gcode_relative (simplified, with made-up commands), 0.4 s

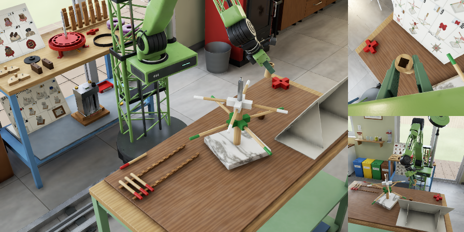R 831 111 1073, 24 55 -80, 92 -40 -1, 28. Base. Camera 1888 -1117 1972, -67 46 -58, 58 81 -4

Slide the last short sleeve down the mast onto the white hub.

G91 G1 X43.4 Y-83.2 Z55.7 A1.0 B-1.5 C-15.7 S0.0
